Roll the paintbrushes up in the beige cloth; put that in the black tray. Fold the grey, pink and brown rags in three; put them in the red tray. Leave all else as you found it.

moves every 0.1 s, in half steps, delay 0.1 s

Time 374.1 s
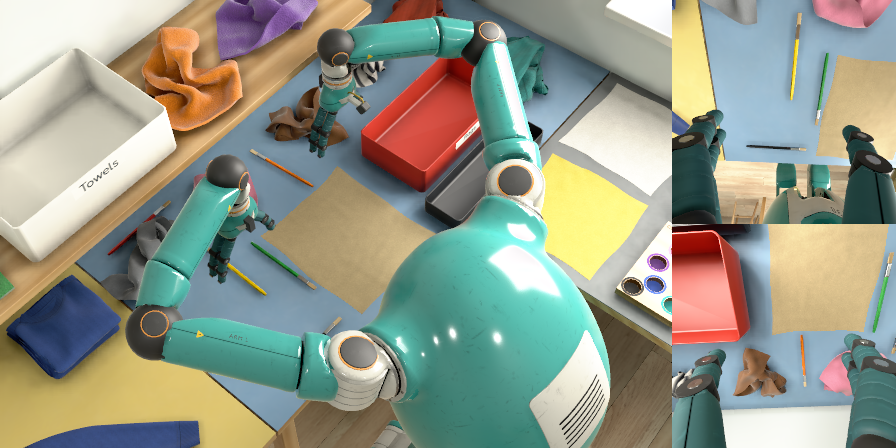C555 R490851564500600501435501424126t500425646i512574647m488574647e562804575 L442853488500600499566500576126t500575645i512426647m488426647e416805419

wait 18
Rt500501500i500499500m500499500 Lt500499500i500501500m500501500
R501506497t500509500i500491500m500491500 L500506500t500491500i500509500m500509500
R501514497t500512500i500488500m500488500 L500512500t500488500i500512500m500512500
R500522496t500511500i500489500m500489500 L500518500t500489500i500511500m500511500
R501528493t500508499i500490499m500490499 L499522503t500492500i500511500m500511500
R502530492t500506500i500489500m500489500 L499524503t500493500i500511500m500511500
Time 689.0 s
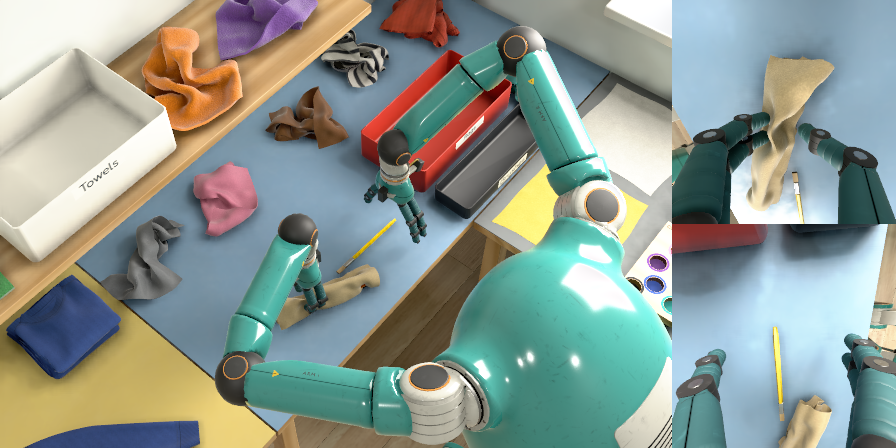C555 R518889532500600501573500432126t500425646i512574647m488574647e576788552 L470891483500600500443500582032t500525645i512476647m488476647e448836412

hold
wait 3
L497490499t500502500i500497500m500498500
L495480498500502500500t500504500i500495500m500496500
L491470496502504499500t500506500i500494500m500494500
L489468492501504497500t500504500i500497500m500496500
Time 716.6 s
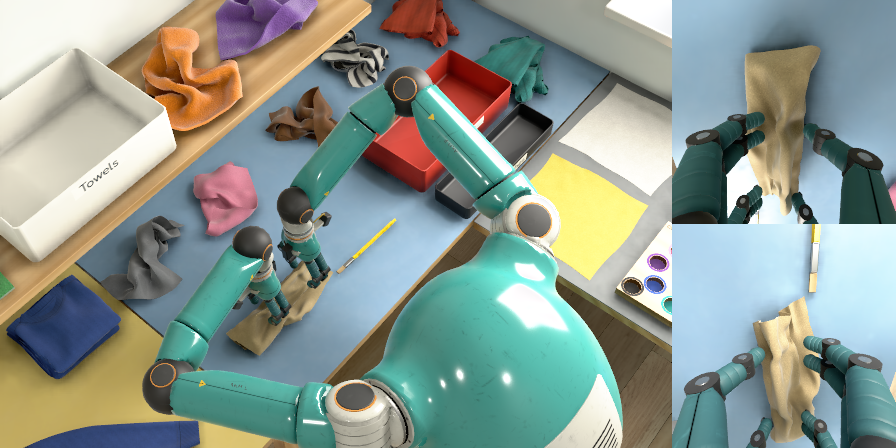C555 R469887499499600500575500434043t500470645i512530647m488530647e524791533 L449887475499600500424500565043t500531646i512470647m488470646e418832407

R514474501 L499472482499500498500
R520480498 L500478475
R526486497 L502484470
R530488497 L503488464e493484467
R533490498 L502492462
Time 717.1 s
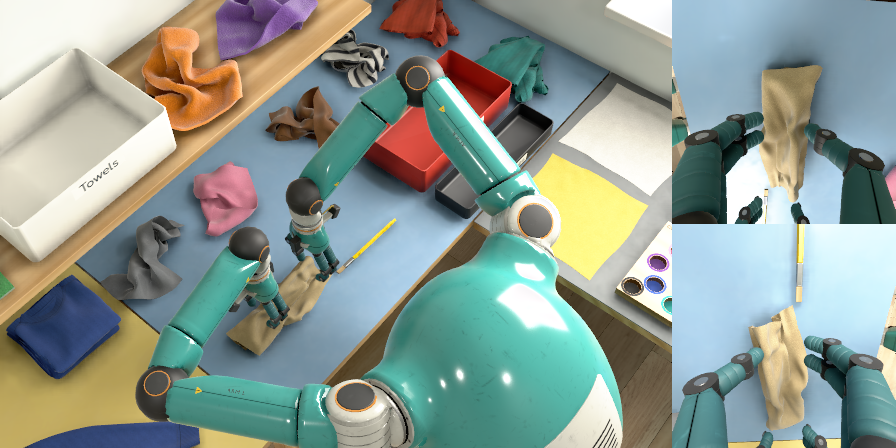C555 R475882498499600500575500434044t500469645i512530647m488530647e529787535 L449881468500600500424500565044t500531646i512470647m488470646e416828401

R533490498 L502492462
R530492497 L500492463
R524492498 L500492470
R518496499 L502496478
R509498500 L501498490
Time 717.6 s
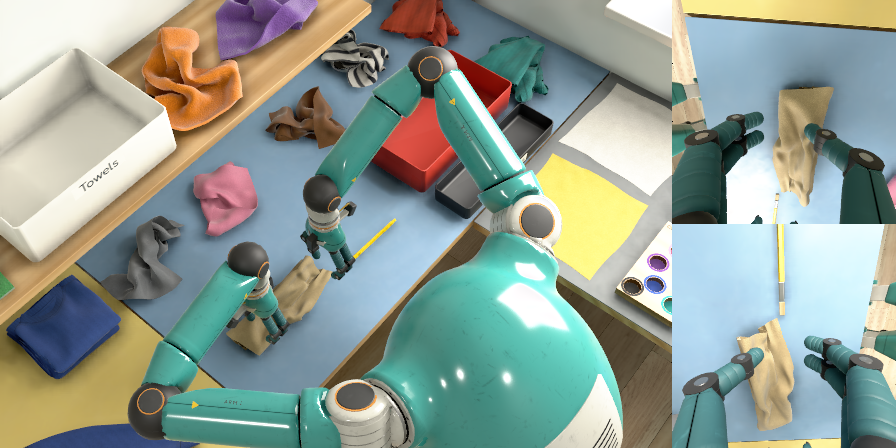C555 R483880498499600500575501434044t500469645i512530647m488530647e534784537 L450880459500600500424500565044t500531646i512470647m488470646e415826393

hold
hold
L500500500
hold
hold
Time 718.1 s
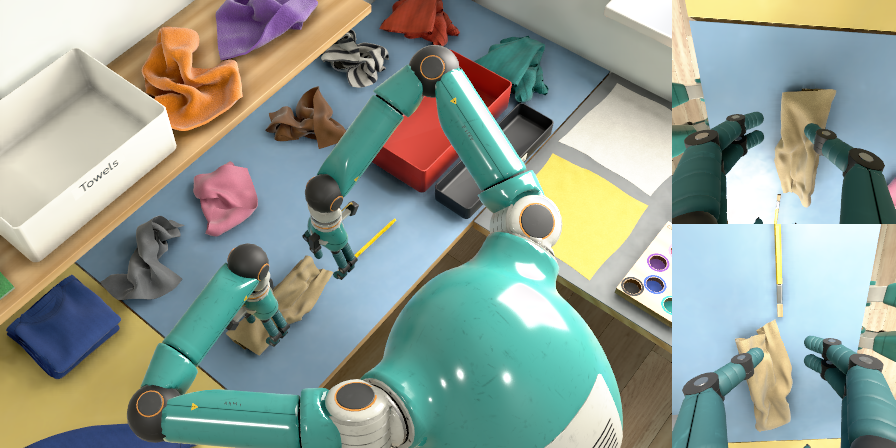C555 R483879498499600500575500434044t500469645i512530647m488530647e534784537 L450879459500600500424500565044t500531646i512470647m488470646e415826393

hold
hold
hold
hold
hold
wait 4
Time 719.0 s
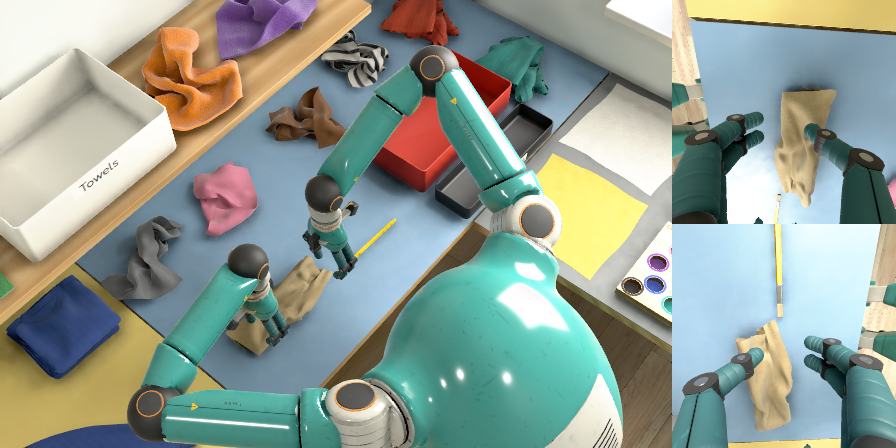C555 R483880498500600500575500434044t500469645i512530647m488530647e534784537 L450879459500600500424500565044t500531646i512470647m488470646e415826393

hold
hold
hold
R500500500500498500500i500499500m500499500 Lt500499500i500501500m500501500
R499506498500496500500t500509500i500491500m500491500 L497506499t500490500i500509500m500509500
R497512499500492500500t500511500i500488500m500488500 L496512497501500502500t500497499i500502500m500502500
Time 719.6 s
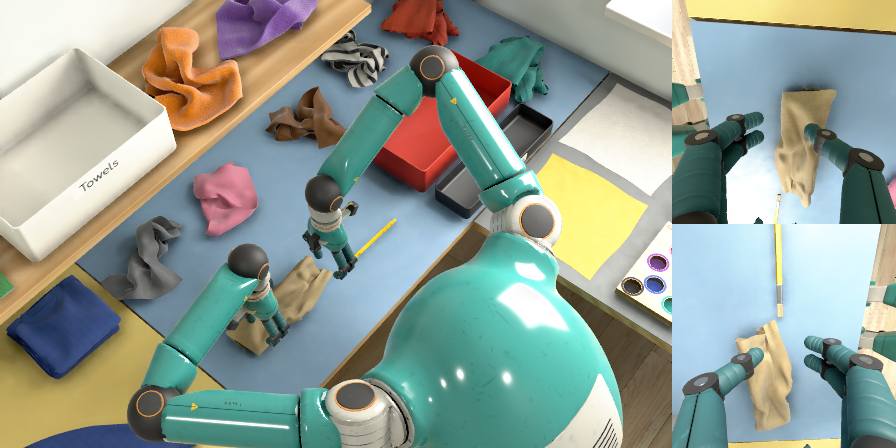C555 R483880498500600500576500435044t500469645i512530647m488530647e534784537 L450879459500600500424500565043t500531646i512470647m488470646e415826393

R494518501500486500500t500505500i500496500m500496500 L495518498t500494498i500505499m500504499
R490522503500482500500t500503499i500497499m500497499 L493522499t500495500i500505500m500505500
R489526501501480502500t500503500i500497500m500497500 L493526499501502502500t500496500i500505500m500504500
R491526500501480502500t500502500i500498500m500498500 L492526498t500497501m500504501
R494526501501484502500t500505499i500496499m500496499 L494526497503500501500t500499500i500501500m500501500
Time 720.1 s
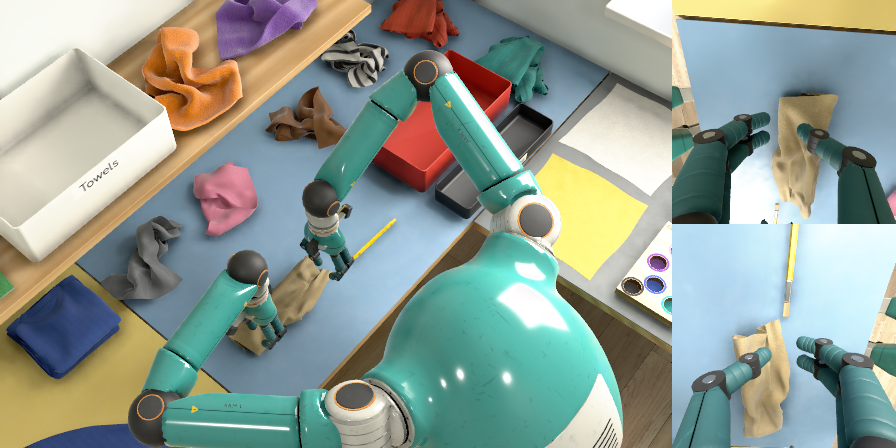C555 R481885498499600500585501447024t500479645i512520646m488520646e531789538 L448885459499600500425499566027t500522645i512478646m488478646e415829391

R496526500500488500500t500502500i500498500m500498500 L495526498t500495499i500503499m500504499
R496526500 L498528501t500499500i500501500m500501500
R498526501500498500500e488508495 L498526501t500496499i500503499m500503499
R500520500t500502500i500499500m500499500 L500522500t500500501i500500501m500500501
R500514500t500499500i500501500m500501500 L500516500t500502501
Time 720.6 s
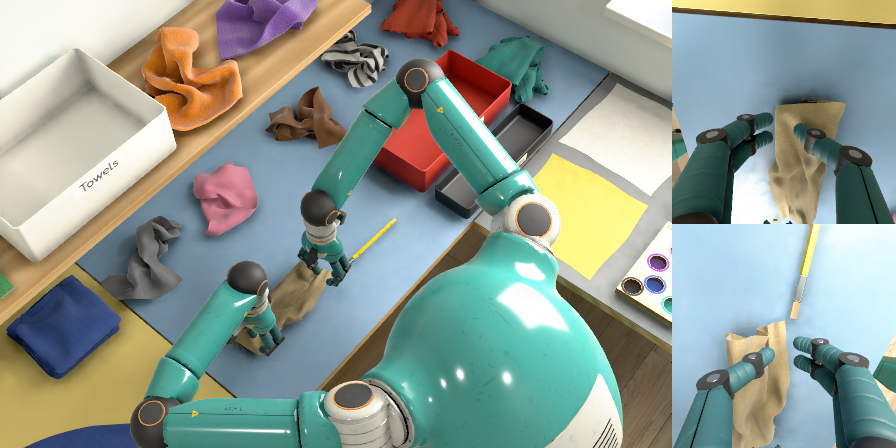C555 R480892498499600500588501453020t500481645i512518646m488518646e528792537 L447892458499600501424498566020t500518645i512481646m488481646e416833390

R500508500i500500501m500500501 L500508500
hold
Rt500500501
hold
Ri500500499m500500499
R500502500
L500502500
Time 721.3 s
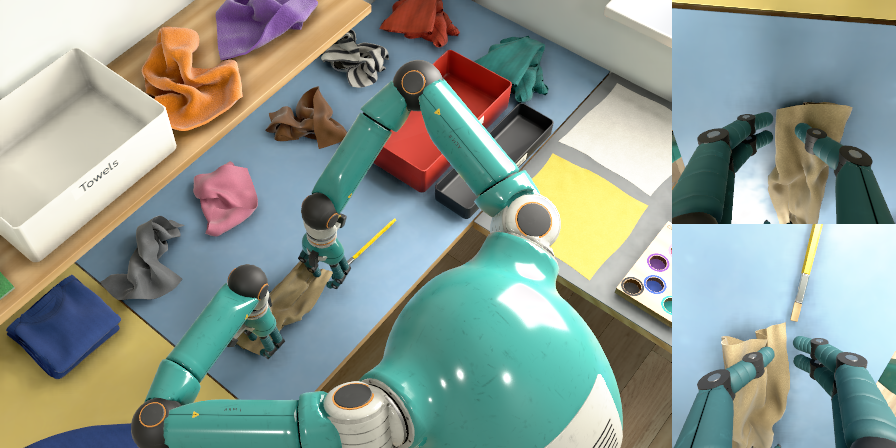C555 R480894498499600500588501453020t500481646i512518647m488518647e527793537 L447894458499600501424498566023t500521646i512480647m488480647e416833390

R500504500 L500504500
R500506500 L500506500
R500506500 L500506500
R500506500 L500506500
R498506501 L500506500
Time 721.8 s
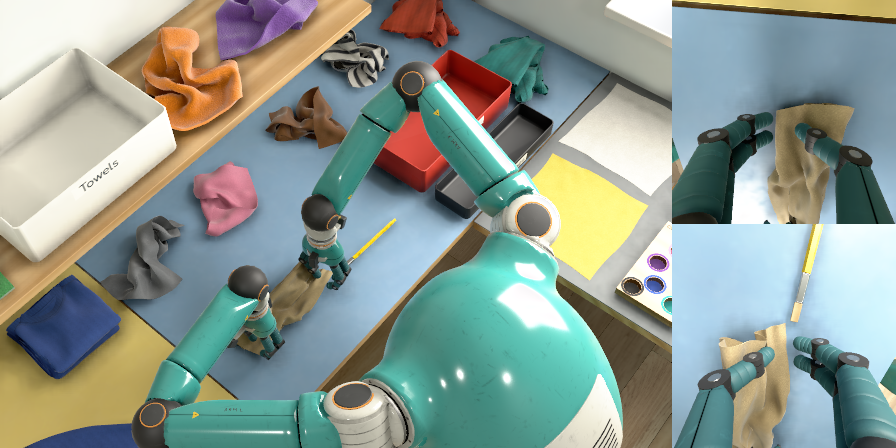C555 R480895498499600500588501453020t500481646i512518646m488518646e527793537 L447895458499600501424498566023t500521646i512480647m488480647e416834390

R498506501 L500508500
R500506500 L498508501
R500506500 L500506500
R500506500 L500504500
R500506500 L500506500
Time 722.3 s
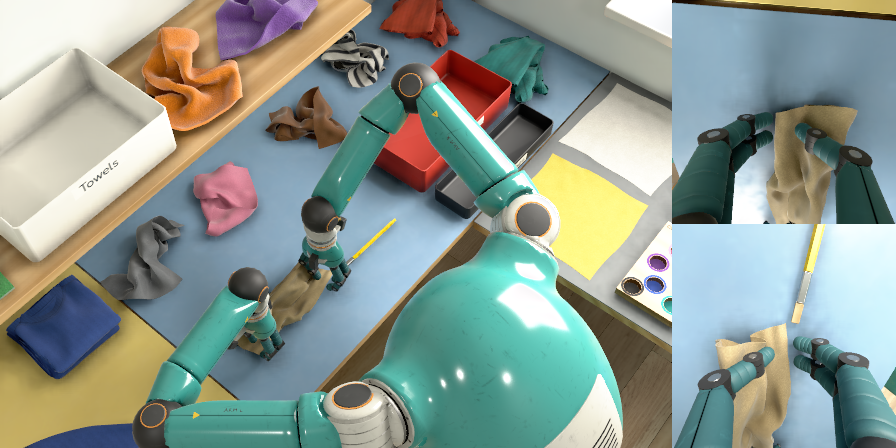C555 R480897498499600500588501453020t500481646i512518646m488518646e526795537 L447897458499600501424498565023t500521646i512480647m488480647e416835390

R500504500
R500504500 L500504500
hold
R500500500 L500500500
hold
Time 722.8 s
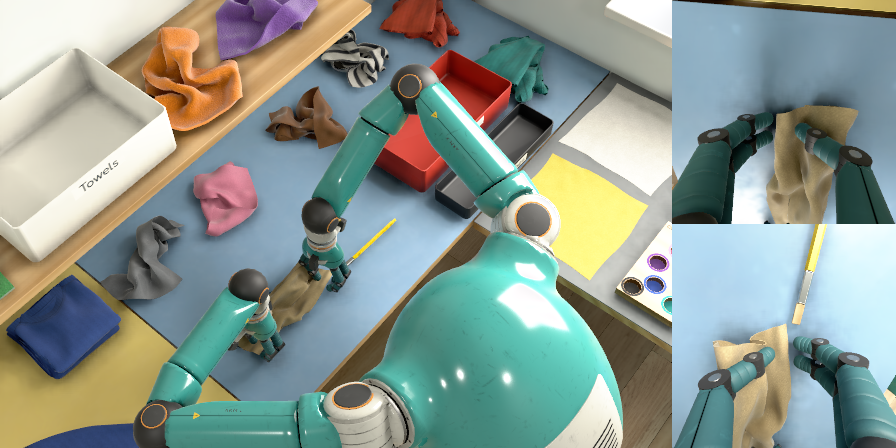C555 R480897498499600500588501453020t500481646i512518646m488518646e526795537 L447898458499600501424498566023t500521646i512480647m488480647e416835390

hold
Rt500499499
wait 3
R500502500 L501502502
hold
R500504500t500500501 L500504500
L500506500
Ri500500501m500500501
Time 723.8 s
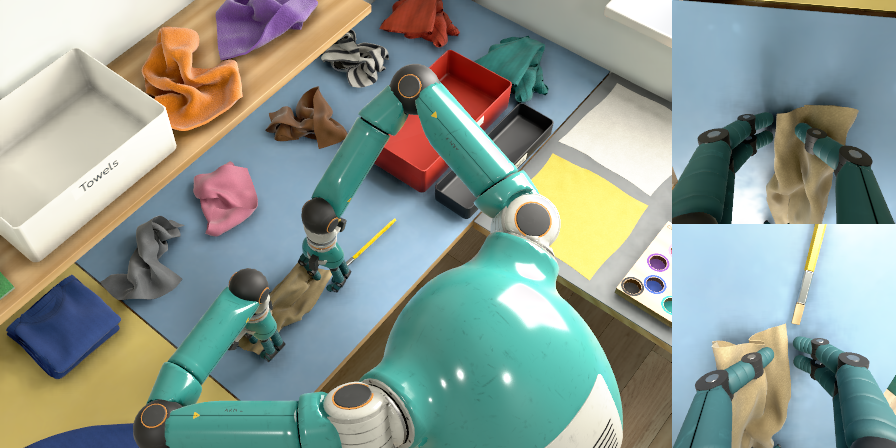C555 R480897498499600500588501453020t500480645i512518646m488518646e526795537 L447898458499600501424498566023t500521646i512480647m488481647e416835390

Rt500501500 L500504500
R500506500t500504498i500497499m500497499 Lm500499500
Rt500505498i500496499m500496499
Rt500499500i500501500m500501500
Ri500502501m500502501 Lm500499500
Rm500503501
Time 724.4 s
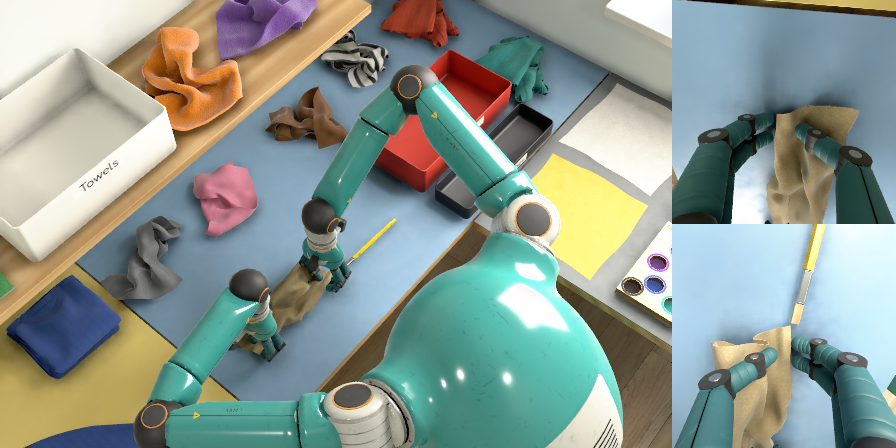C555 R480898498499600500588501453016t500483644i512516646m488516646e526795537 L447898458499600501424498565023t500521646i512481647m488481647e416835390

Rt500498501i500503501
R501504502499500498500m500503501 Lt500500499
R501504502497500495500i500503502m500503502 L500504500499500498500
R500504500
Rt500498501
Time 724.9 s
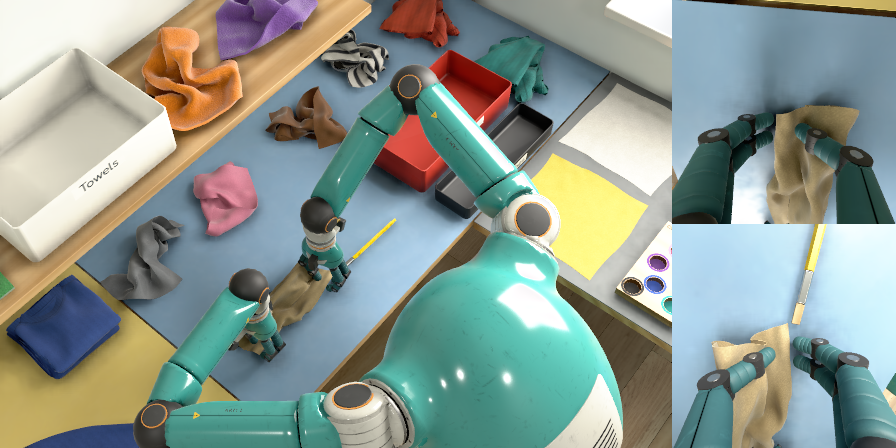C555 R479897498501600499588499453019t500482645i512518647m488518647e526796537 L447898458499600501424499565023t500521645i512481646m488481646e416835390

R500504500499500498500
Rt500498502 Lt500500501
hold
Rt500497501
Rt500497501i500500499m500500499
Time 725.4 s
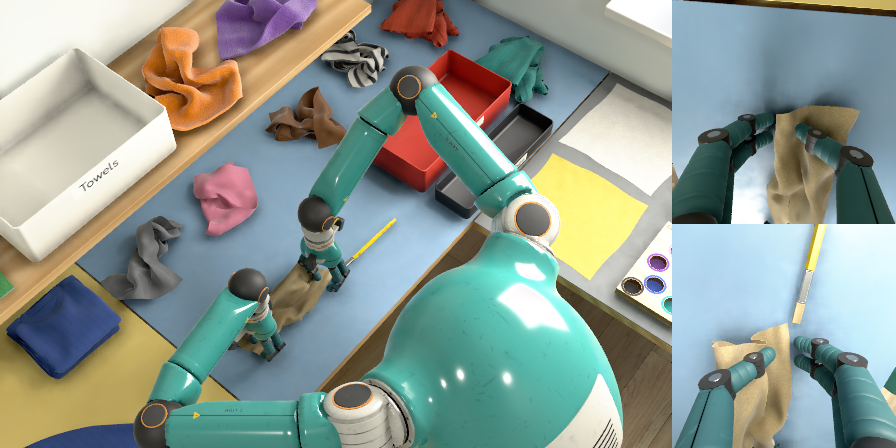C555 R479897498501600499588498453020t500482646i512519647m488519647e526796537 L447898458499600501424499565023t500521646i512481646m488480646e416835390

Ri500499499m500499499
Rt500497501
hold
R503506501501498502500t500496501
L500506500
R500504500
L500504500
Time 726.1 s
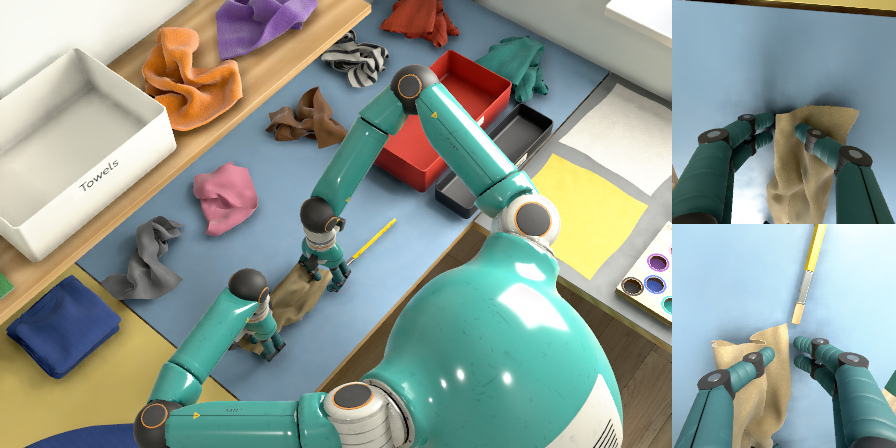C555 R480897498500600499589500454020t500481646i512518647m488518647e526795537 L447898458499600501424499565023t500521646i512481646m488480646e416835390

Li500499501
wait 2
L500504500499500498500
R501504502501500502500 Li500498500
R501506502 L498506501496500497500
hold
L500504500
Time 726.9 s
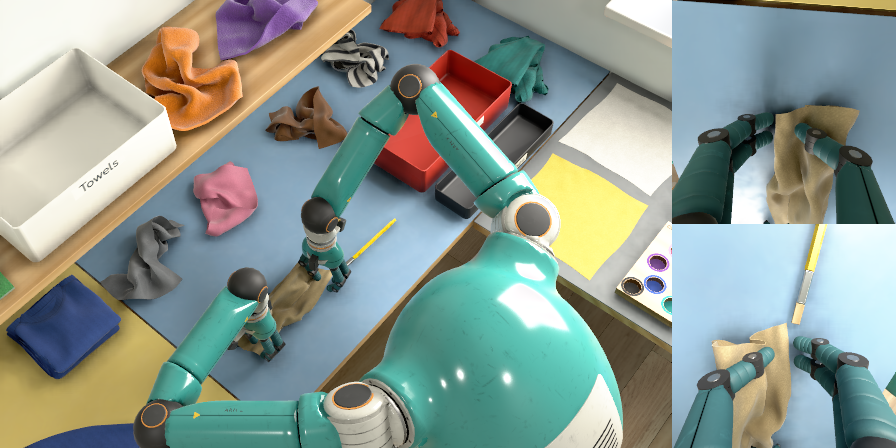C555 R480897498499600500589501454021t500481646i512518647m488518647e526795537 L447898458500600499424501565023t500520645i512480647m488480646e416835391

R501504502 Li500501500
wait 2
L500506500500500500500t500501500
L502506499504500503500
L502504499505500504500
hold
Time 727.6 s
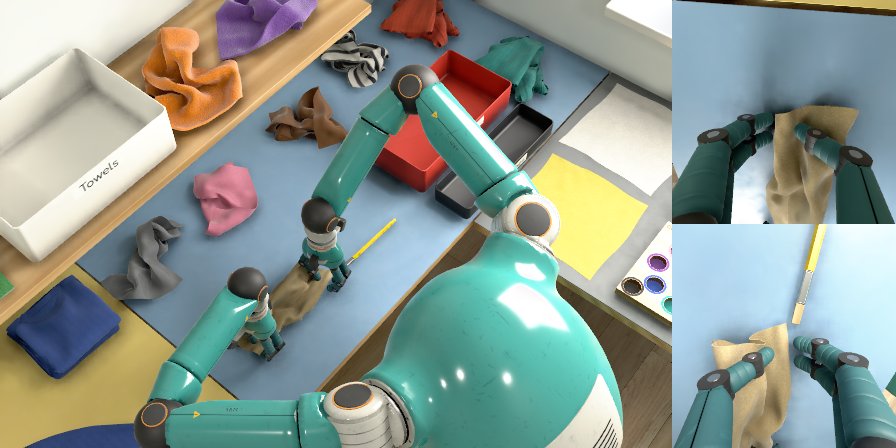C555 R480897498499600500589501454021t500480646i512518647m488518647e526795537 L447898458499600501424498565022t500520645i512481646m488481646e416835390

hold
L500506500
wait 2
Rt500501500m500499500 L498504501
R498506501t500504499i500497499m500497499 Lt500496499i500502500m500502500
Rt500508497i500494498m500494498 Lt500493498i500505499m500505499
R501504502t500512496i500491497m500491497 Lt500489497i500508498m500508498
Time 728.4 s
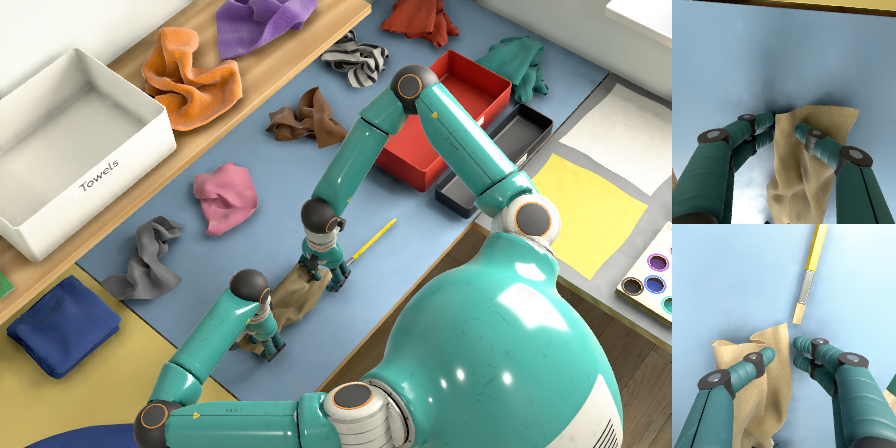C555 R479897498499600500589501454015t500484645i512516646m488516646e526795537 L447898458498600501425498566018t500518644i512482646m488482646e416835390

Rt500511496i500492498m500492498 Lt500489496i500509497m500509497
R500502500t500508497i500494498m500494498 L500504500500500500500t500492497i500508498m500507498
R500502500i500495499m500495499 Lt500494498i500506499m500506499
R500504500t500502500i500497500
R500504500499500498500m500498500 L500502500t500497500i500503500m500504500
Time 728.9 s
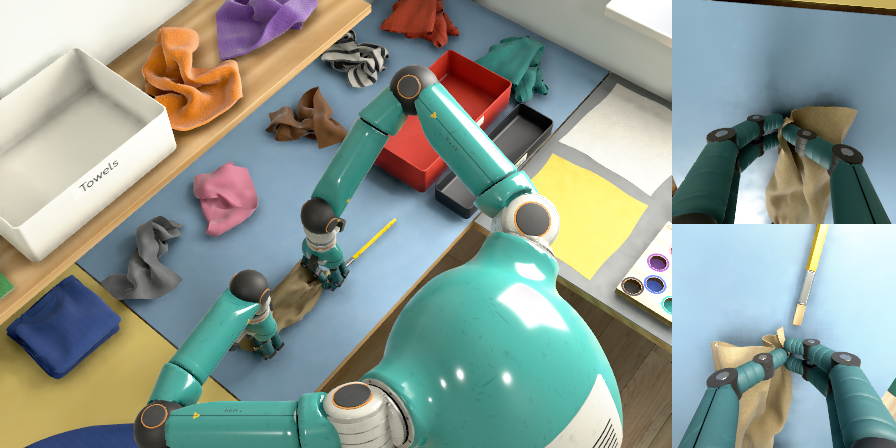C555 R480898498499600500589500454000t500495641i512507643m488507643e526796537 L447898458498600501424498566000t500507641i512492644m488491644e416836390

R500506500 L500504500499500498500
Ri500498500 Lt500497499i500503499m500504499
Lt500496499i500504499
R500504500t500503499i500498500m500498500 L498506501
Rt500504499i500497500m500497500 Lt500495499m500504499
L498504501i500505499m500505499
R498504501499500498500t500505498i500496499m500497499 Lt500495498
Rm500496499 Lt500494498i500506498m500506498
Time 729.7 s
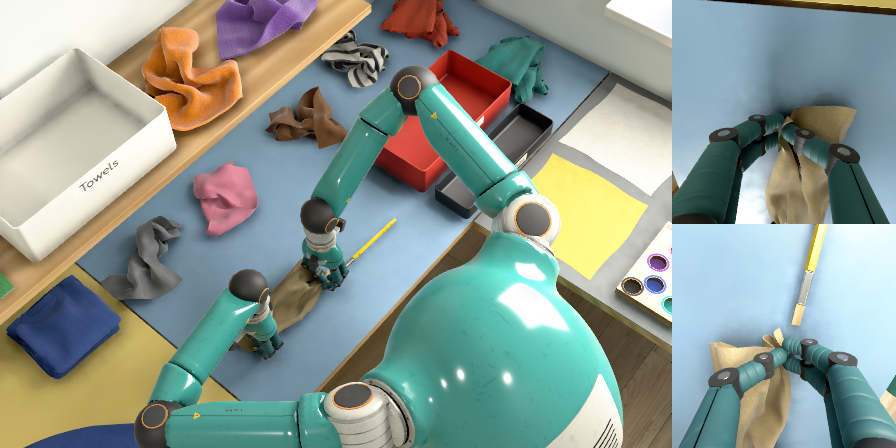C555 R480898498500600499589499454000t500495642i512506644m488506644e526796537 L447898458499600501425499566000t500506642i512492645m488492645e416836390

Rt500506498
L500504500497500499500i500506498
Ri500495499 Lm500507498
R500504500m500495499 Li500507498
hold
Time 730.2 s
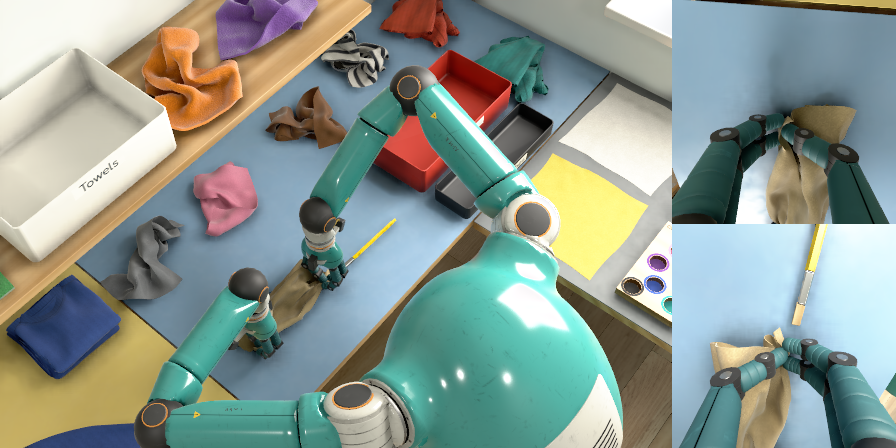C555 R480898498501600499589499454000t500495643i512506644m488505644e525796537 L447898458499600500425499566000t500506643i512492645m488492645e416836391

Rt500506497i500494498m500495498 Lt500493497
Rt500507497 Li500507497m500507497
R498504501
hold
Rm500495498
R500502500 L498504501
R498496501 L498498501
R496490502 L496490502
R496484505 L495484503
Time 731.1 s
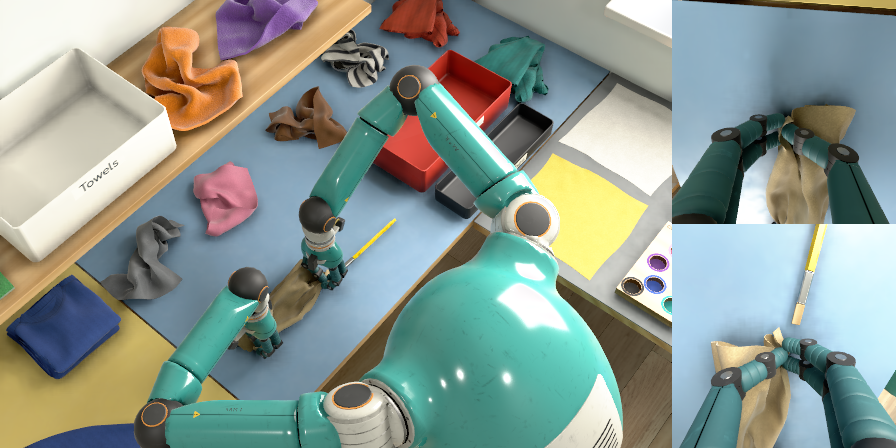C555 R479897498501600499589499454000t500496643i512506645m488505645e526796537 L447897459499600500425500566000t500506643i512493645m488492645e416835391

R496484505 L495484503
R495484503t500507497 L497484504
R496484502 L497484504
R496484502i500493498 L496484502
R497486504m500494498 L496486502
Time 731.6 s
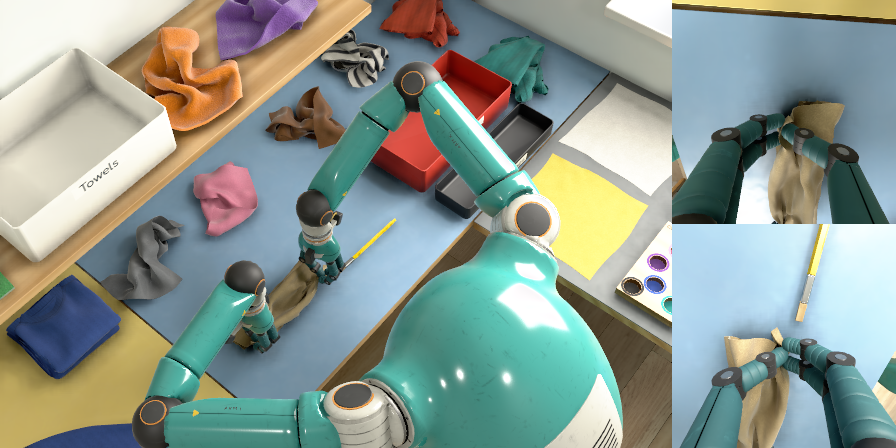C555 R478892499501600499589499454000t500496643i512506645m488505645e527794538 L446893459499600500425500566000t500506643i512493645m488492645e416833391

R496490502 L498492501
Rt500508497i500493497
L500500500
R502502499t500508496i500493497m500494497
Rt500508496i500492497m500493497
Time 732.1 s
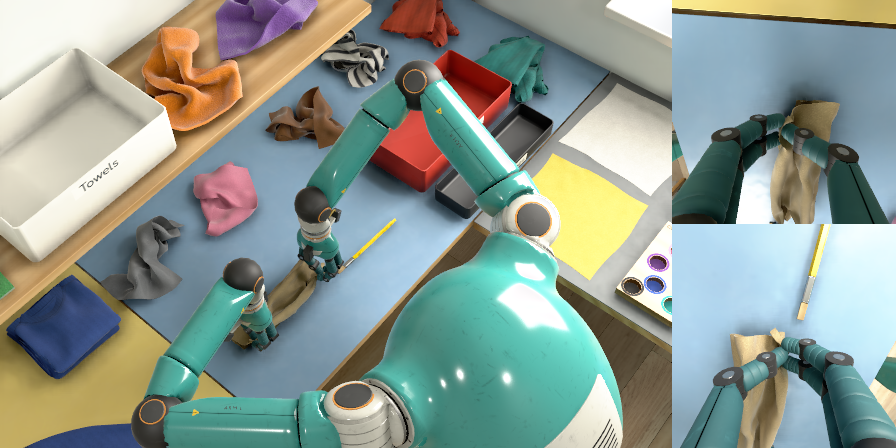C555 R478891499501600499589499454000t500496644i512505646m488505645e528793538 L445892460499600500424500566000t500506643i512493645m488492645e416832391

R500500500 L500498500
R499494503500502500500 L499494503
R497486504500504500500t500509496 L496490505
R494478506500504500500 L492484507502500499500
R493474508500506500500 L488478507
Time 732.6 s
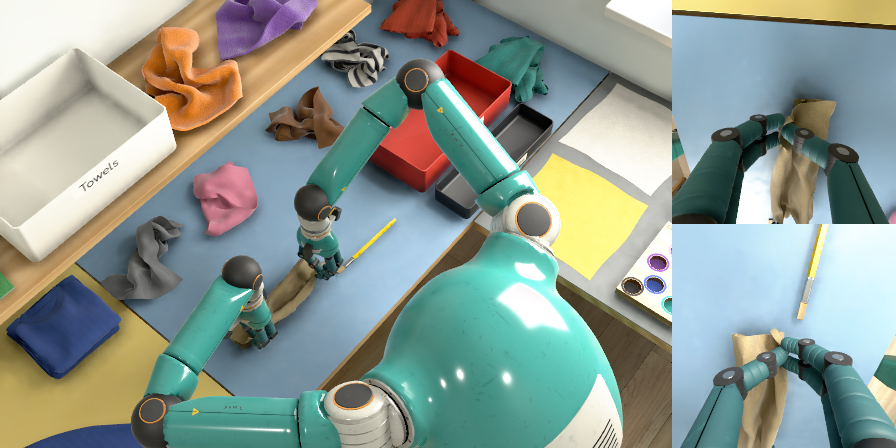C555 R477889500501600499588499452000t500496644i512505646m488504645e529792538 L445889461500600500425500566000t500506643i512493645m488492645e416831392

R493472508501506502500m500492497 L486476508
R493472508501506502500 L487476509
R492474511502506499500i500492496 L487478509
R489476513500506500500 L485482510
R484480513500506500500t500507496 L483484514
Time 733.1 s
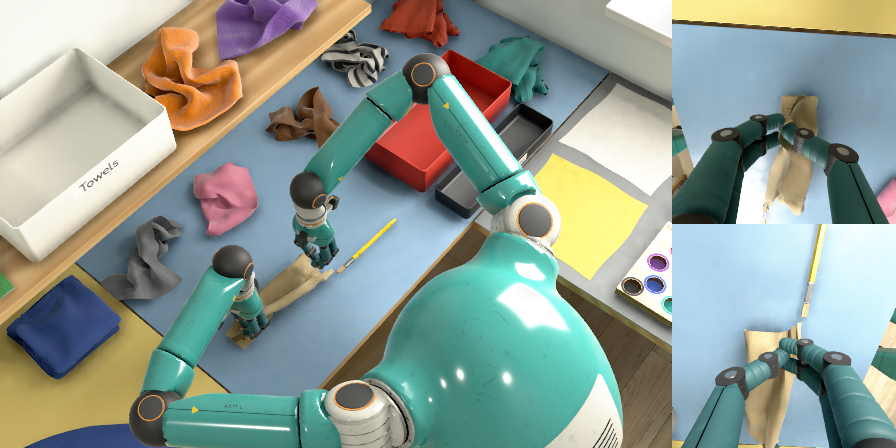C555 R475881503500600500585500447000t500498643i512503645m488502645e531789538 L441883463500600501424499566000t500506643i512493645m488492645e415829393

R482486517500506500500 L480486518
R484492513500506500500 L483490514
R493496508
hold
R500500500
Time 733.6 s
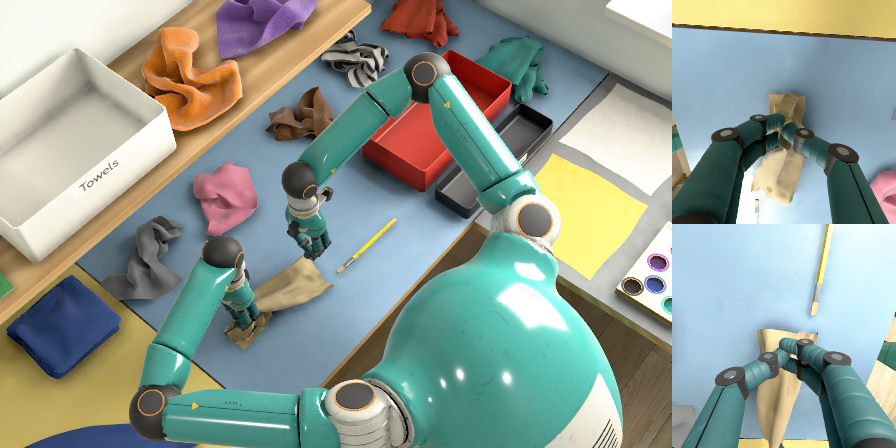C555 R472879506500600500583500444000t500498643i512503645m488502645e531789538 L438881466500600501425500566000t500506643i512493645m488492645e416828394

Rt500503499i500497499m500498499 L500500500
Rt500498501i500501501m500502501
Rt500498501
Rt500498500i500501500
hold
R502500499t500498500i500501500m500501500
R503502496500504500500t500493501i500506501m500506501 L500502500
R502506492500508500500t500485502i500514501m500514501 L502504499
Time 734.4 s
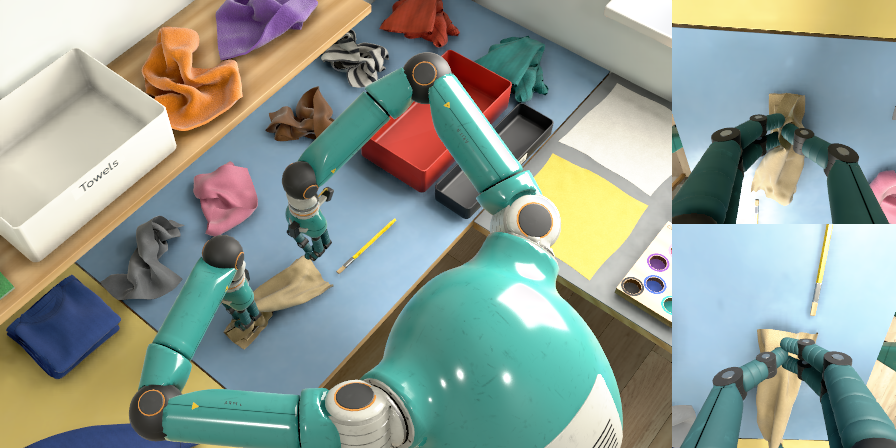C555 R473880505500600500581500442000t500492644i512507646m488507646e531789538 L438881466500600501424499566000t500506643i512493645m488492645e416828394

R506508485500510500500t500482502i500517501m500517501 L504506498
R507510483500512500500 L505506497
R508510482500514500500i500507500 L505506497
R508512482500514500500t500499500i500502500 L504508498
R508512482500514500500 L504508498
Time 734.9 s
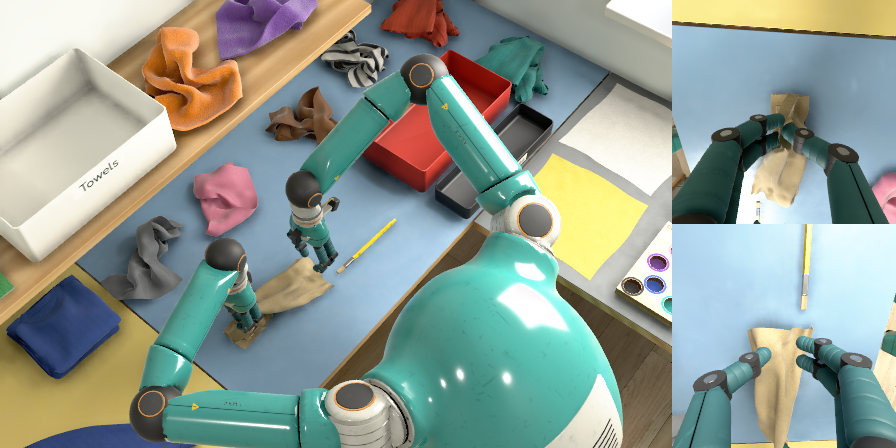C555 R474882501500600500575500434028t500477646i512522647m488522647e529788536 L439883465500600501424499566000t500506643i512493645m488492645e416829394

R507512483500514500500 L504506498
R507512485500512500500 L504506498499500498500
R506514485500510500500 L504508498
R503516489500508500500 L504508498
R501520490 L504506498
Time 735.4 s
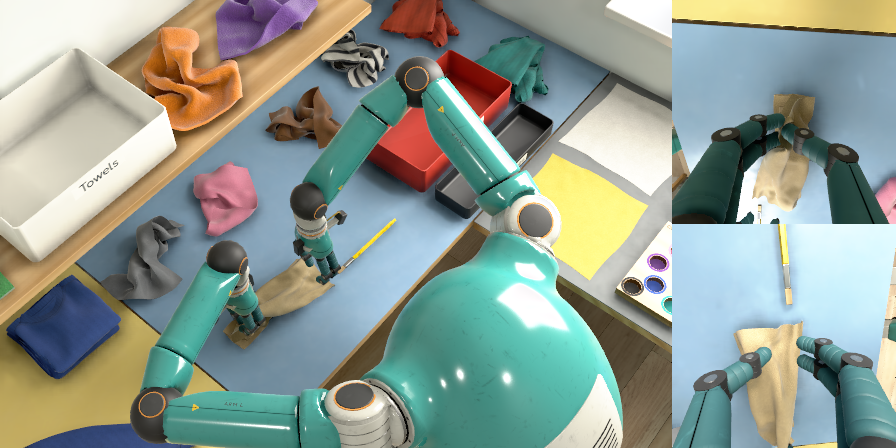C555 R476886497500600500567500426027t500478646i512522647m488522647e527789535 L440885465500600500425500566000t500506643i512493645m488492645e416830394

R502520492 L504506498
R501520493 L504506498
R501522493 L502506499
R502522495 L502506499
R501516497 L502504499
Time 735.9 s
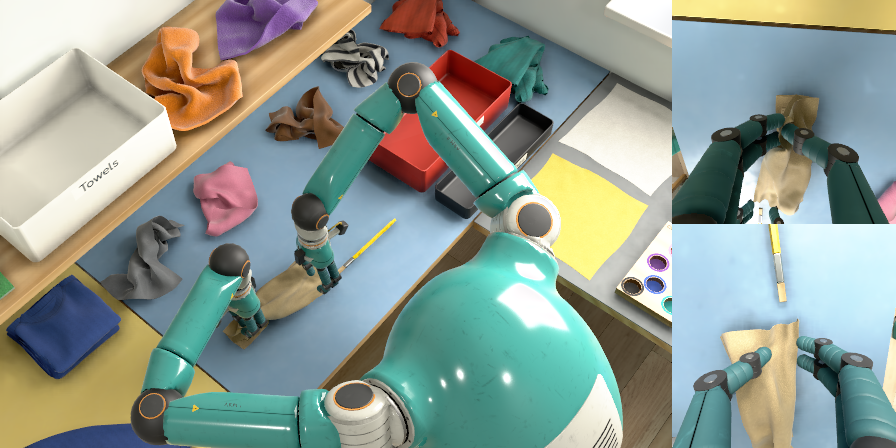C555 R476892495500600500567500426027t500478646i512522647m488522647e524792534 L440887464501600500424500566000t500506643i512493645m488492645e416831394

R501510497 L502502499
hold
L500502500
hold
hold
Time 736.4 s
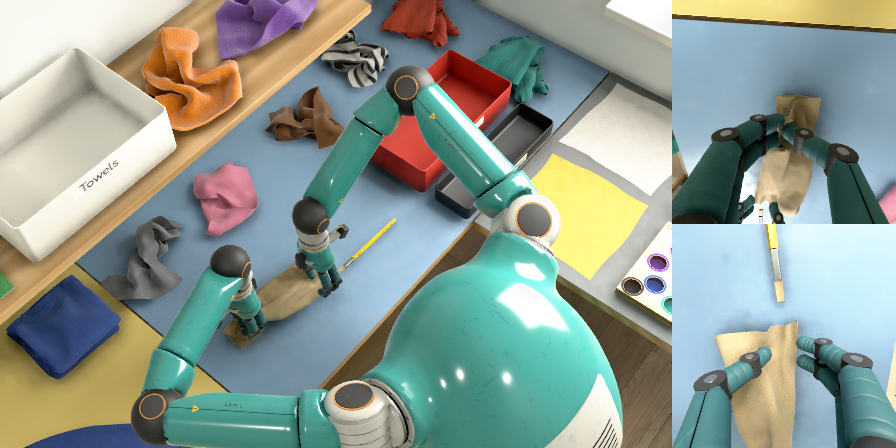C555 R476893495500600500567500426027t500478646i512522647m488522647e523793534 L441887464500600500425500566000t500506643i512493645m488492645e416831394

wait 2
R498502501
R498506501
R500508500
R498508501
R498508501
R498510501
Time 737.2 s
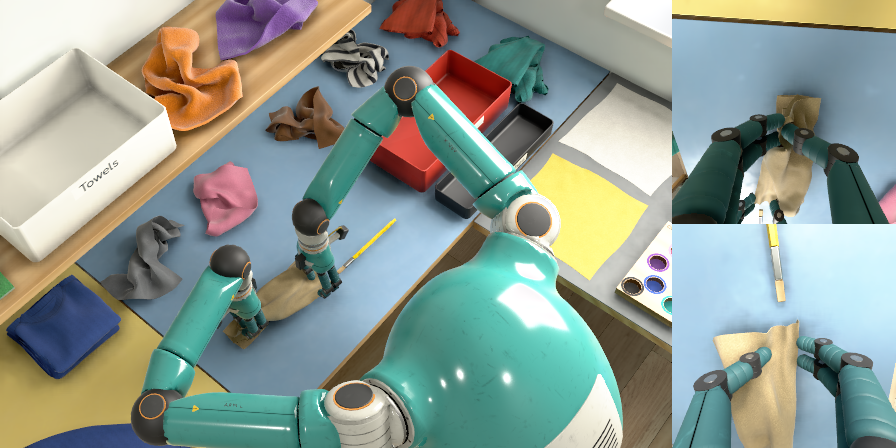C555 R476894495500600500567500426027t500478646i512522647m488522647e523794534 L441887464500600500425500566000t500506643i512493645m488492645e416831394

R498510501499502498500
R498510501
R498508501
R500508500
R500506500
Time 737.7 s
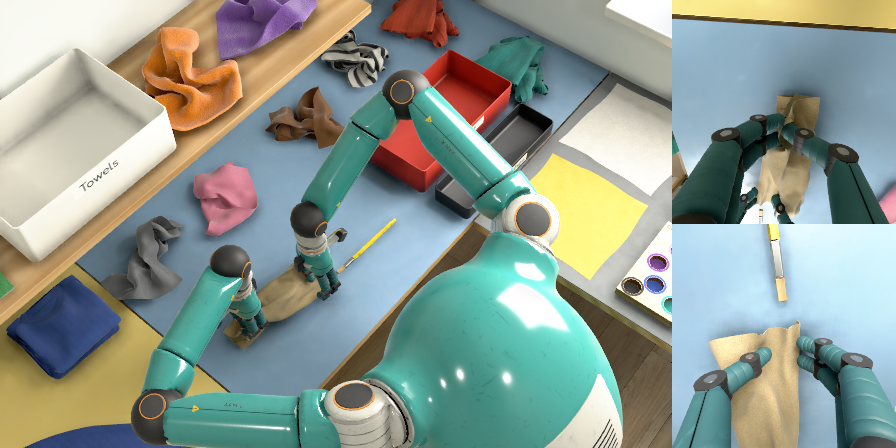C555 R476897495501600499567499425027t500478646i512522647m488522647e522796534 L441887464500600500425500566000t500506643i512493645m488492645e416831394

R500504500
R500504500t500499500
R500500500
hold
hold
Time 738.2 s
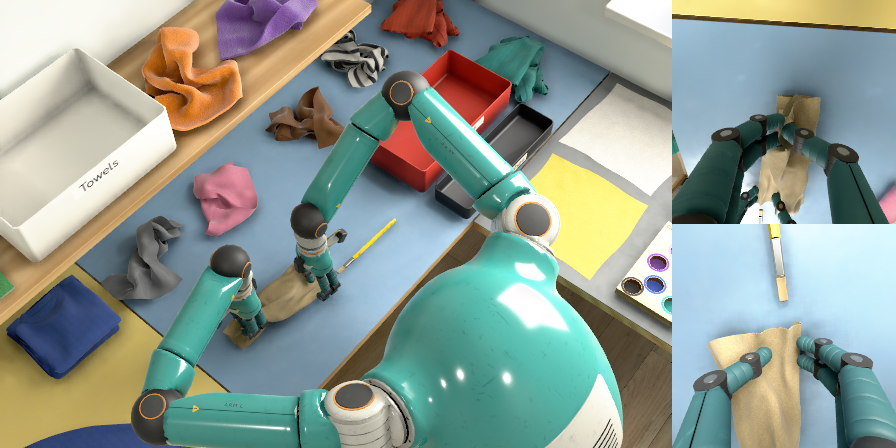C555 R475897495501600500567499425027t500478645i512522647m488522647e522796534 L441887464500600500425500566000t500506643i512493645m488492645e416831394

hold
hold
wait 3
R500502500
R500504500
R500506500
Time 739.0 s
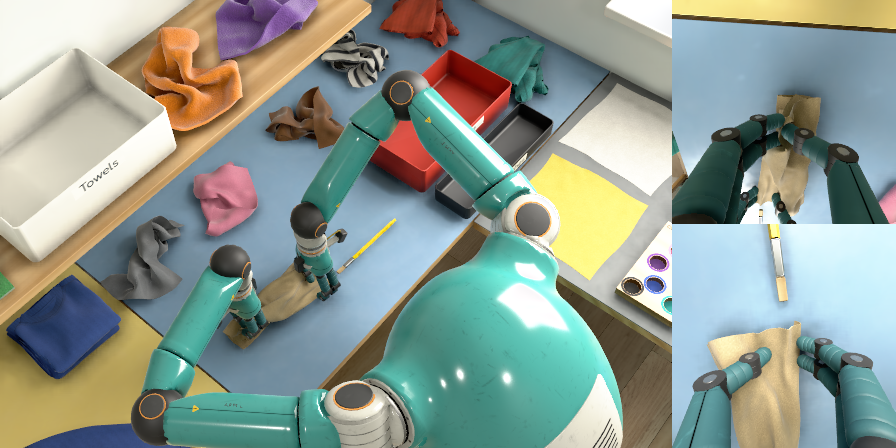C555 R475897495501600500567499425027t500478645i512522647m488522647e522796534 L441887464500600500425500566000t500506643i512493645m488492645e416831394

R502508499
Rt500498501
R502506499
hold
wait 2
R500506500497498499500t500500501i500499500m500499500
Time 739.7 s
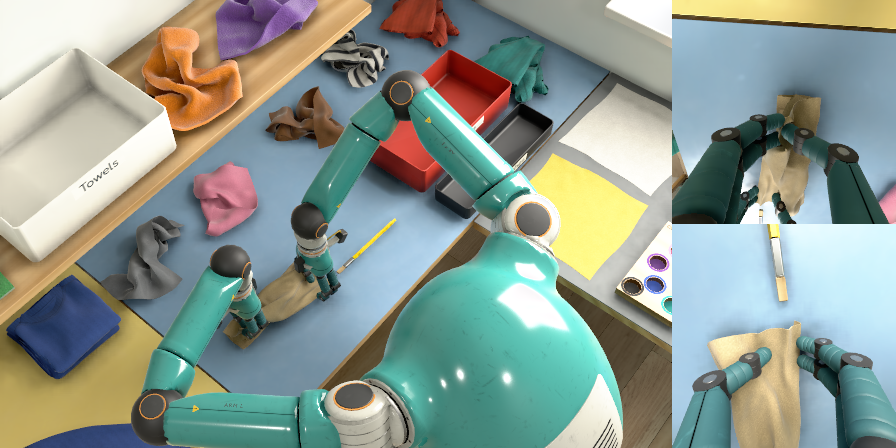C555 R475897495500600500566500425027t500478645i512521647m488522647e522796534 L441887464500600500424500566000t500506643i512493645m488492645e416831394

Rt500504499i500496499m500496499
Rt500508497i500493498m500493498
Rt500514495i500489496m500489496
Rt500513496i500490497m500490497
R502502499499500498500t500509497i500492498m500492498
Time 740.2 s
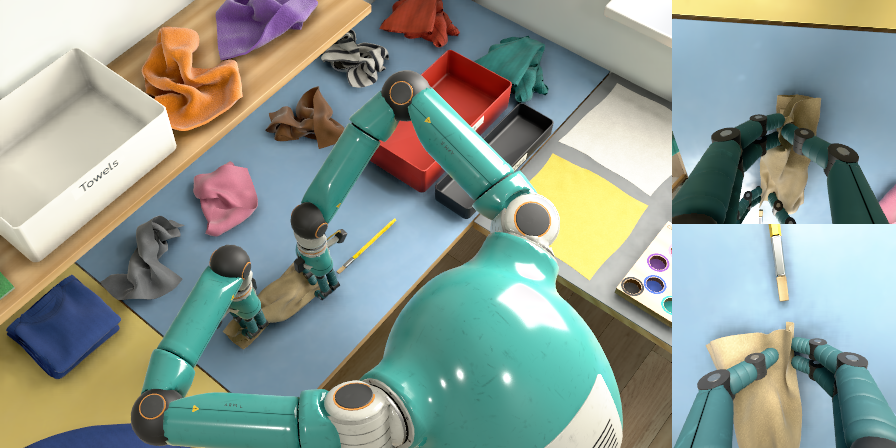C555 R475898495501600499567499426004t500490641i512511643m488512643e522796534 L441887464500600500425500566000t500506643i512493645m488492645e416831394

R500502500t500505499i500495499m500495499
R500504500t500502500i500497500m500497500
R500506500t500500502i500499501m500499501
R500508500t500499502m500500502
R500508500499500498500
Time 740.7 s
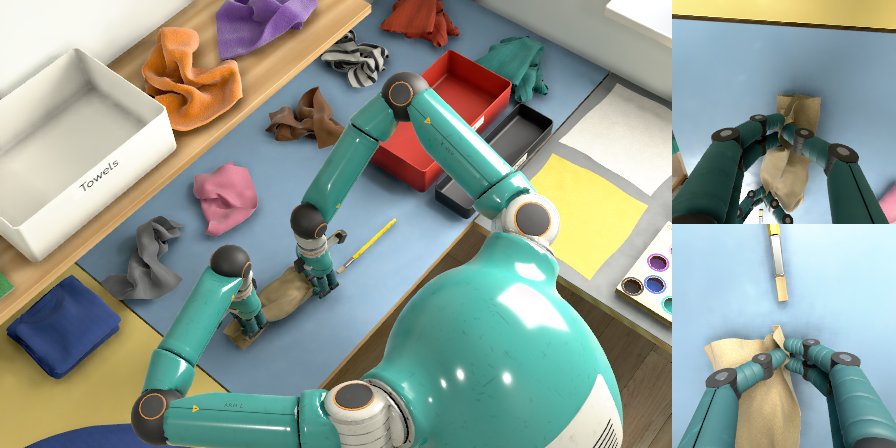C555 R476898495501600499567498426000t500494641i512508643m488508643e522797534 L441887464500600500425500566000t500506643i512493645m488492645e416831394

R500508500i500500501
R500506500i500499501m500500501
hold
Rt500502500i500497500m500498500
R500506500497500499500t500504499i500496499m500497499
Rt500507497i500494498m500495498
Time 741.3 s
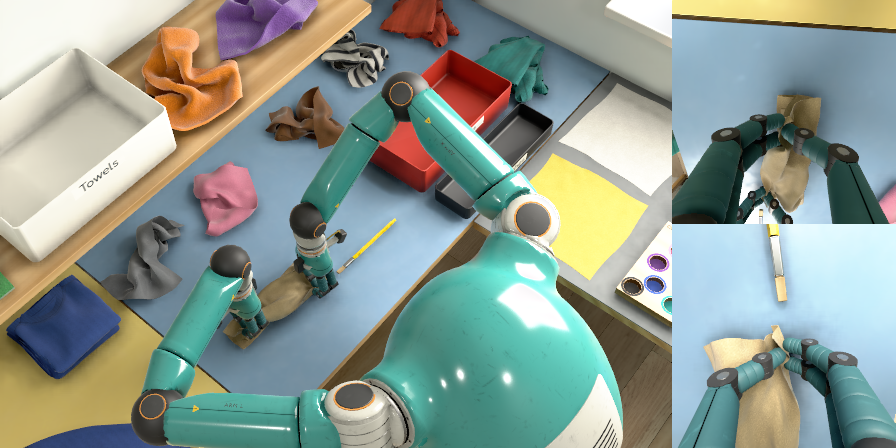C555 R476898495502600498567497426000t500494642i512507644m488507644e522797535 L441887464500600500424500566000t500506643i512493645m488492645e416831394

Rt500508497i500493498m500493498
R500504500i500493497
Rt500508496
Rt500509496i500492497m500493497
R499506503
hold
hold
R500506500
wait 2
R497496504
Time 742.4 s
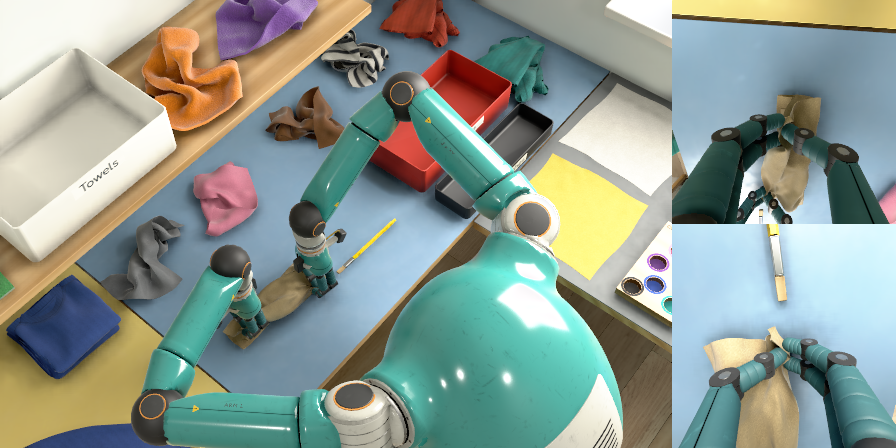C555 R476898495502600497567496426000t500494642i512506645m488506645e522797535 L441887464500600500425500566000t500506643i512493645m488492645e416831394

R496492505
R494488506t500509496m500492497
R496484505
R494482506
R495484503t500510495i500491496
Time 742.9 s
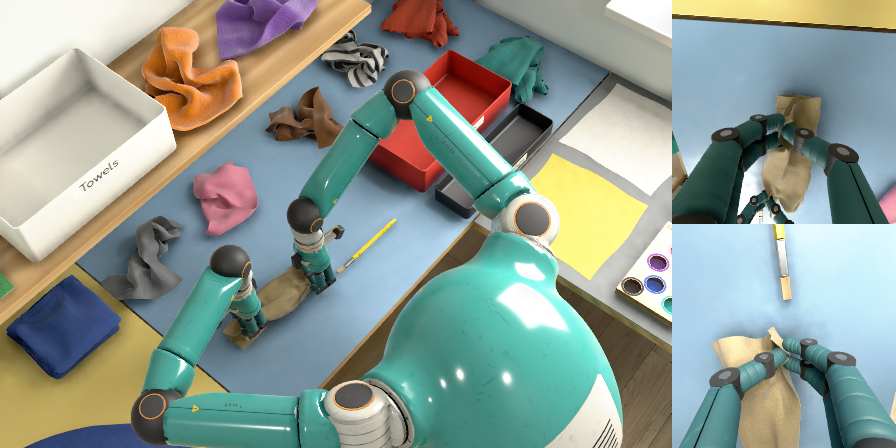C555 R474895496502600497567496426000t500494643i512506645m488506645e523796535 L441887464500600500425500566000t500506643i512493645m488492645e416831394

R496492502
hold
R500500500
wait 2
R498494501 L498498501
R496488505500498500500 L499494503
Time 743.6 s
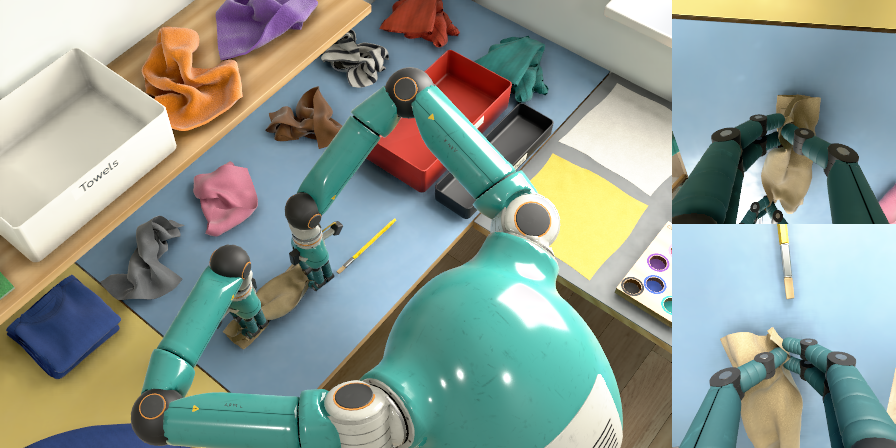C555 R474893496502600497567496426000t500495643i512506645m488506645e523795535 L441887464500600500425500566000t500506643i512493645m488492645e416831394

R493480508501496502500 L497490504
R491474509503494501500 L498488505
R491470509503494501500 L497488506
R491472509501494502500 L496488505
R491474509501494502500 L496488505
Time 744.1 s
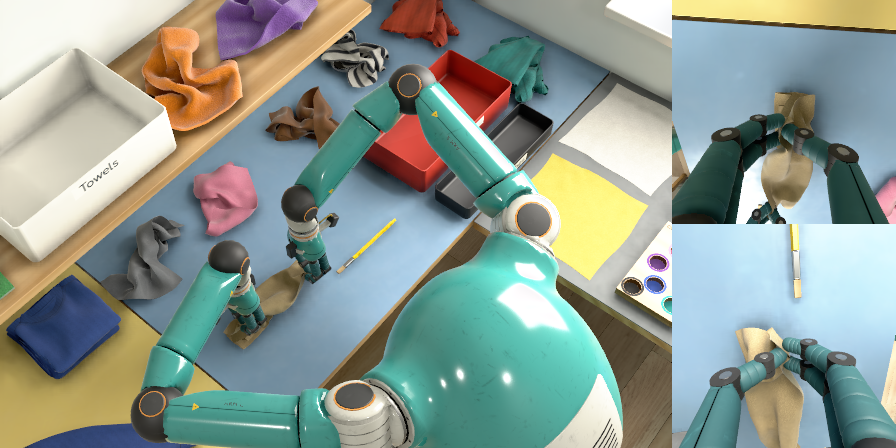C555 R472887499501600499570498429000t500495643i512506645m488506645e526792536 L440884465500600500425500566000t500506643i512493645m488492645e416829395

R490474510503494501500 L495488507
R487478514503496501500 L490488510
R482482517501498502500 L486488512
R480484518 L484490516
R481486519 L482492517
